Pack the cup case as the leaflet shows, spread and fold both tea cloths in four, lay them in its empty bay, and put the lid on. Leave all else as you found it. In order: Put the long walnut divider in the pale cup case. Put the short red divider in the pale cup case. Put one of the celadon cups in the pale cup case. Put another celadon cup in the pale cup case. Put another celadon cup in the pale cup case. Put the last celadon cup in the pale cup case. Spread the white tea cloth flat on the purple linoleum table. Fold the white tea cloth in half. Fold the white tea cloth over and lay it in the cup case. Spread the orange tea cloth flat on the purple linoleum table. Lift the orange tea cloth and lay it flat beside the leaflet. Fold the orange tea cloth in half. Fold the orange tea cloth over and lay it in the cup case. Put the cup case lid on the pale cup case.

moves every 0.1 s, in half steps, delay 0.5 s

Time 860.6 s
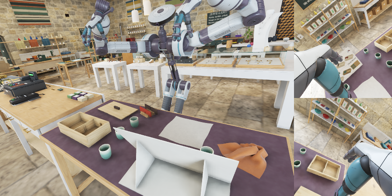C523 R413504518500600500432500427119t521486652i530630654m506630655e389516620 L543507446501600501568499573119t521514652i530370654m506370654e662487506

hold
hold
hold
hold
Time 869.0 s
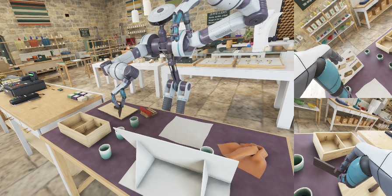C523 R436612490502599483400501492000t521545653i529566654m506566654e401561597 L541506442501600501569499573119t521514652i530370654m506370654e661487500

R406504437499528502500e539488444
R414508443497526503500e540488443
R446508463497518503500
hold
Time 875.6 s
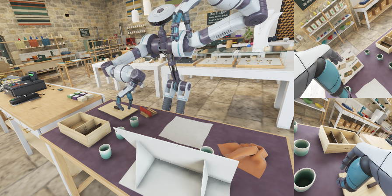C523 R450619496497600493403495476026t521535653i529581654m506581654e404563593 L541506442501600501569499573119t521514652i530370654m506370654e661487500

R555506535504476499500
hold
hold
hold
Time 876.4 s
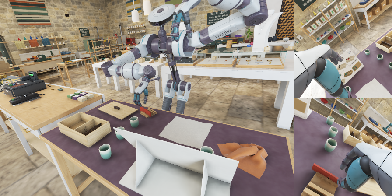C523 R477622514499600499420499440026t521535653i529581654m506581654e404563594 L541506442501600501569499573119t521514652i530370654m506370654e661487500

R500538500e504514505
R501530502
R501516502
R500506500
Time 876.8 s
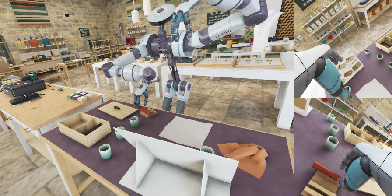C523 R477625514500600500420500440026t521535653i529581654m506581654e404566594 L541506442501600501569499573119t521514652i530370654m506370654e661487500

hold
Rt500501500m500498500
Rt500504500i500496500m500495500
hold
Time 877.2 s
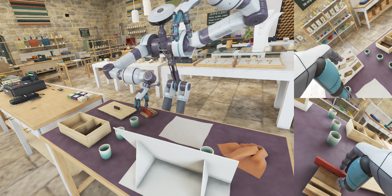C523 R478634514501600501420501440026t521535653i529581654m506581654e405569595 L541506442501600501569499573119t521514652i530370654m506370654e661487500

Rt500504500m500495500
Rt500503500i500496500m500495500
Rt500503500m500495500
Rt500503500i500496500m500495500
Rt500503500i500496500m500495500
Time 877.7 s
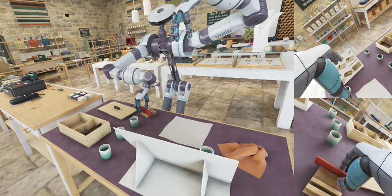C523 R478634514501600501420501440025t521535653i529581654m506580655e405570595 L541506442501600501569499573119t521514652i530370654m506370654e661487500

Rt500503500i500496500m500495500
Rt500503500i500496500m500495499
Rt500504500i500496500
Rt500499500i500496500m500500499
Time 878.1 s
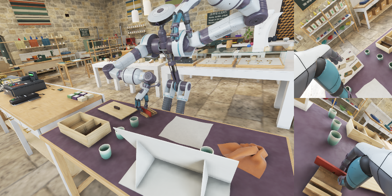C523 R478634514501600501420501440014t522540653i529575654m506573655e405570595 L541506442501600501569499573119t521514652i530370654m506370654e661487500

Ri500495500
Rt500504499i500498499m500498499
Rt501515496i500494497m500495498
Rt502524492i500490495m500493497
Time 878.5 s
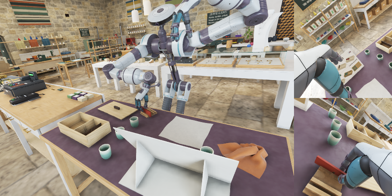C523 R478634514501600501420501440006t522543653i529571654m506567655e405570595 L541506442501600501569499573119t521514652i530370654m506370654e661487500

Rt502524492i500487495m500492497
Rt502522492i500487494
Rm501491496
hold
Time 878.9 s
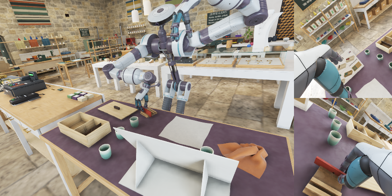C523 R478634514501600501420501440004t522542653i529567655m506567654e405570595 L541506442501600501569499573119t521514652i530370654m506370654e661487500

hold
hold
hold
R500498500
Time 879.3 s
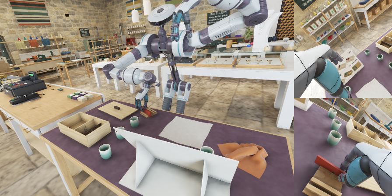C523 R477634514501600501420501440000t522546653i530567654m506567654e405570595 L541506442501600501569499573119t521514652i530370654m506370654e661487500

hold
hold
hold
R500476500
R498448499500498500500
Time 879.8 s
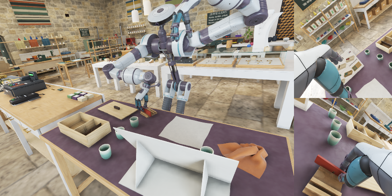C523 R477634514501600501420501440000t522546653i531567654m506567654e405570595 L541506442501600501569499573119t521514652i530370654m506370654e661487500

R482426488500496500500e483452498
R465424478500492500500e473440507
R438434463500488500500e467440524
R420456451502484499500e466450536
R408472442500484500500e467458540
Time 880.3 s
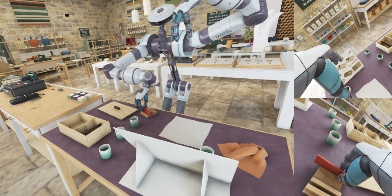C523 R477633514501600501420501441000t522546653i531567654m506567654e405569595 L541506442501600501569499573119t521514652i530370654m506370654e661487500

R405480441500484500500e471464539
R405486441499484498500e475472538
R405486439498484499500e480474534
R405490441498484499500e483478528
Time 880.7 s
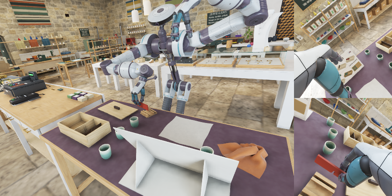C523 R471618510500600500423501436000t522546653i531567654m506567654e400559597 L541506442501600501569499573119t521514652i530370654m506370654e661487500

R403492441498484501500e487482522
R403494440498482501500t502521492i498487495m500490495e490486515
R402494438498482501500e494488510
R403498440498484499500e497492503
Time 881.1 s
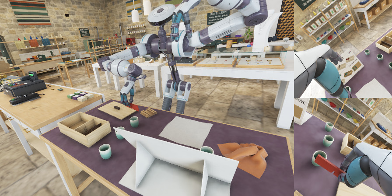C523 R452613498500600502431502428000t522546653i531567654m506567654e395551604 L541506442501600501569499573119t521514652i530370654m506370654e661487500

R403498440498484499500e501492498
R403502441498484501500e504496491
R403502441498484501500e507498481
R405504441498484501500e510500475
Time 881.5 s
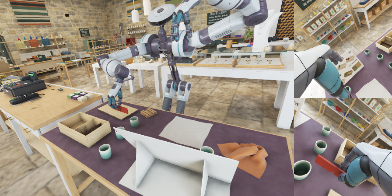C523 R432611487500600502440502420000t522546653i530567654m506566654e392547608 L541506442501600501569499573119t521514652i530370654m506370654e661487500

R405502439498484501500e514500469
R405506439498484501500e520504461
R412510443496486501500e524508458
R442510464496490501500e515508473
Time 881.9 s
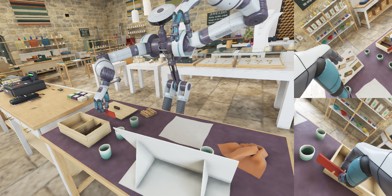C523 R412611475500600502450502414000t522546653i529568654m506566654e393544607 L541506442501600501569499573119t521514652i530370654m506370654e661487500

hold
hold
hold
hold
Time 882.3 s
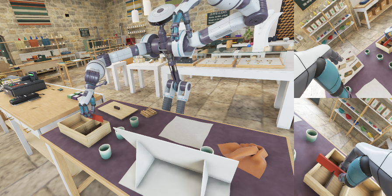C523 R393611463501600502460502408000t522546653i529568654m506566654e395544600 L541506442501600501569499573119t521514652i530370654m506370654e661487500

hold
R499504498
R500504500
hold
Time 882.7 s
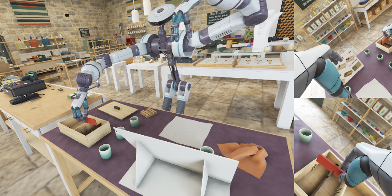C523 R385613458500600501464501407000t522546653i529568654m506566654e397545596 L541506442501600501569499573119t521514652i530370654m506370654e661487500

hold
R500500500t501520493m501491495
hold
R502508499498494501500
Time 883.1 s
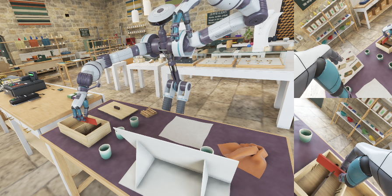C523 R385613458500600501464501407000t522546653i529568654m506566654e397545597 L541506442501600501569499573119t521514652i530370654m506370654e661487500

R502520501495482504500
R503534503495480504500
R501542502
R501536502498504501500
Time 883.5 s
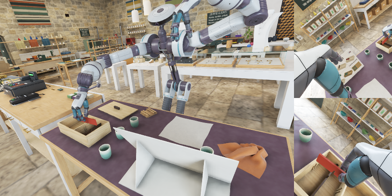C523 R386613459500600501464501407000t522546653i529568654m506566654e397545597 L541506442501600501569499573119t521514652i530370654m506370654e661487500

R503526503500520500500
R504514505500530500500e500498500
R504514505500532500500
R504518505498524501500
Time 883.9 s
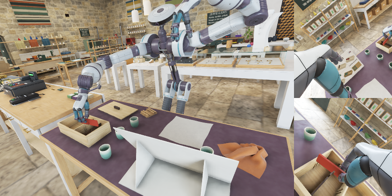C523 R386617459498600498473498404000t522546653i529568654m506565654e397548598 L541506442501600501569499573119t521514652i530370654m506370654e661487500

R501526504
R501536502
R500544500
R499544498
